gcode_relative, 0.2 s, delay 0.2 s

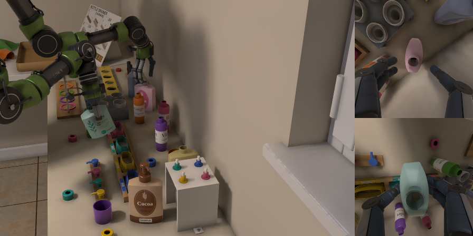R 368 37 149, 8 29 -95, -14 95 27, 39, tips 0 -28 145, 12 28 146, -12 28 147. L 613 359 153, -1 -1 -100, 72 70 -2, 67, tips 0 43 145, 12 -42 147, -12 -42 147. Base. Camera 281 -1305 812, 25 86 -45, 96 -27 0

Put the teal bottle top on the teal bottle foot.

T1 G91 G1 X15.7 Y-1.5 Z3.2 A-6.4 B5.0 C11.5 S23.9
T2 G91 G1 X0.3 Y0.3 Z-0.3 A0.0 B0.0 C0.0 S67.9
